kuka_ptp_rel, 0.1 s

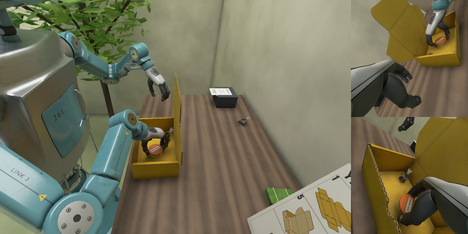R joints 65 25 -81 117 28 -76 56, 440 1 26, 0 0 -100, 84 54 0, 49, tips 15 13 124, 21 77 126, 4 78 125. L joints 24 43 -3 131 57 -91 -1, 442 259 122, 4 3 -100, -80 60 -1, 50, tips 15 -15 124, 21 -79 125, 4 -80 125. Torso joints 244. Base. Camera 507 -490 562, 2 80 -60, 100 -2 1

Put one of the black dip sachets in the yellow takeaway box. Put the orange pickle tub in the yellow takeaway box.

R: PTP_REL {A1 -0.03, A2 0.10, A3 0.00, A4 0.10, A5 -0.04, A6 0.03, A7 0.02}
R: GRIP(50.5)
R: SET_thumb({thumb_x 0.0, thumb_y -1.8, thumb_z -0.1})
R: SET_index({index_x 0.1, index_y 1.5, index_z -0.1})
R: SET_middle({middle_x -0.1, middle_y 1.5, middle_z 0.0})
L: PTP_REL {A1 -0.39, A2 0.43, A3 1.06, A4 -1.55, A5 0.13, A6 0.39, A7 0.21}
L: GRIP(50.3)
